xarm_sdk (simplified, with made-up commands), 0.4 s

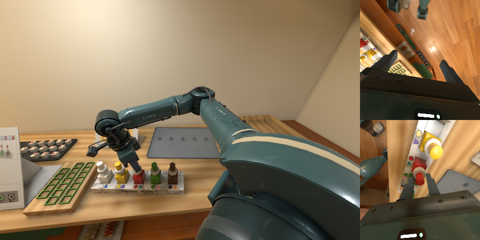R 419 -178 127, -4 -17 -98, 97 -23 0, 32. L 316 156 280, 0 0 -100, 0 100 0, 110. Base. Head -48 31. Camera 89 -67 515, 57 -63 -52, -74 -67 0
right.set_servo_cartesian([418.9, -177.7, 126.8, 179.9, 10.0, 76.8])
right.set_gripper_position(246)
left.set_servo_cartesian([316.4, 155.9, 279.8, -180.0, 0.0, -179.9])
left.set_gripper_position(850)
base.move(0.0, 0.0, 0.0)
head.move(-47.9, 31.5)

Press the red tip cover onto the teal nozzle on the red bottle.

right.set_servo_cartesian([415.6, -174.1, 156.2, 179.9, 10.0, 76.8])
right.set_gripper_position(539)
